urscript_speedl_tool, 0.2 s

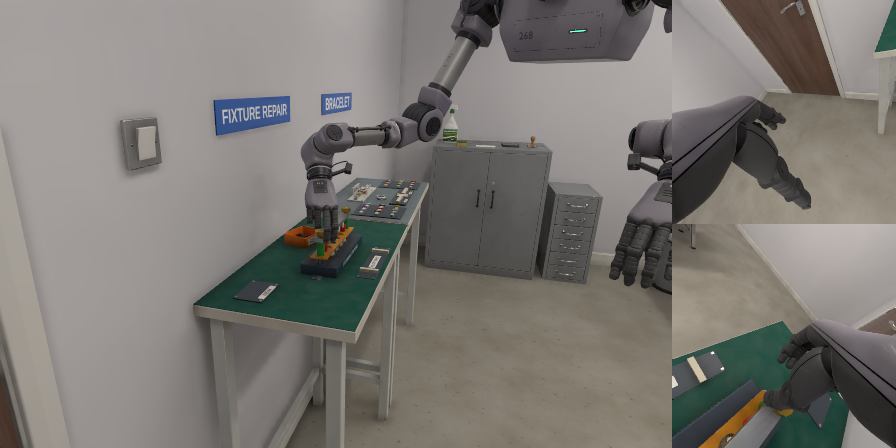R -16 358 1037, 1 100 0, 14 0 -99, 43, tips 19 14 125, 23 72 125, 5 72 125, -11 40 66, -27 37 59. L 482 270 645, 0 100 0, 79 0 62, 96, tips 15 12 123, 26 -105 124, 5 -106 125, -16 -106 122, -40 -102 103. Base. Camera 476, 0 30 95, 100 -1 0

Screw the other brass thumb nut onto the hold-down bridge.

speedl(in_tool([-0.049, 0.051, -0.001, 0.00, 0.00, 0.00]), a=5) # right
rq_move(162) # right
set_thumb([-0.003, 0.016, -0.005]) # right
set_index([0.000, 0.000, 0.000]) # right
set_middle([0.000, 0.000, 0.000]) # right
set_ring([0.000, 0.000, 0.000]) # right
set_little([0.000, 0.000, 0.000]) # right
speedl(in_tool([0.000, 0.000, 0.000, 0.00, 0.00, 0.00]), a=5) # left
rq_move(0) # left
set_thumb([0.000, 0.000, 0.000]) # left
set_index([0.000, 0.000, 0.000]) # left
set_middle([0.000, 0.000, 0.000]) # left
set_ring([0.000, 0.000, 0.000]) # left
set_little([0.000, 0.000, 0.000]) # left
set_base([0.000, 0.000, 0.00])
